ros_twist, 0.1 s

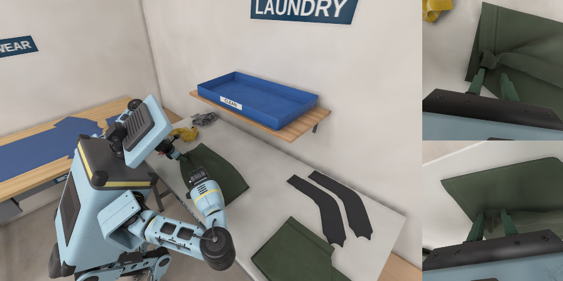R 438 -258 29, 33 1 -94, -1 100 1, 35. L 476 105 30, 57 0 -82, 0 -100 -1, 35. Base. Camera 73 -795 860, 46 66 -59, 80 -60 -6

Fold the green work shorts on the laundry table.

right_twist: {linear: {x: -0.012, y: 0.004, z: 0.005}, angular: {x: -0.02, y: 0.12, z: 0.00}}
right_gripper: {position: 0.035}
left_twist: {linear: {x: -0.008, y: 0.000, z: -0.007}, angular: {x: 0.00, y: 0.07, z: 0.00}}
left_gripper: {position: 0.035}
cmd_vel: {linear: {x: 0.000, y: 0.000}, angular: {z: 0.00}}
